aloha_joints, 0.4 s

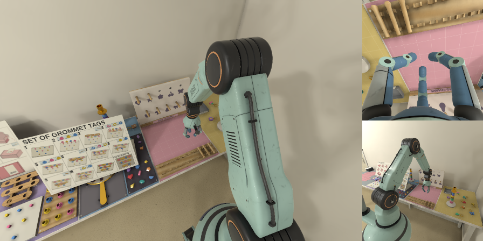R joints 10 33 107 1 37 -60, 464 -84 920, -3 0 -100, 64 76 -2, 29, tips 0 -23 146, 20 11 146, -19 11 147. Torso joints 310. Base. Head -25 47. Camera 41 176 1562, 62 -29 -73, -42 -91 0
[0.172, 0.570, 1.866, 0.011, 0.644, -1.050, 0.20, 0.000, -0.023, 0.146, 0.020, 0.011, 0.146, -0.019, 0.011, 0.147, 0.310, 0.000, 0.000, 0.000, -0.436, 0.821]

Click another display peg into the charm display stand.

[0.253, 0.665, 1.997, -0.006, 0.449, -1.296, 0.20, 0.000, -0.023, 0.146, 0.020, 0.011, 0.146, -0.019, 0.011, 0.147, 0.310, 0.000, 0.000, 0.000, -0.436, 0.821]
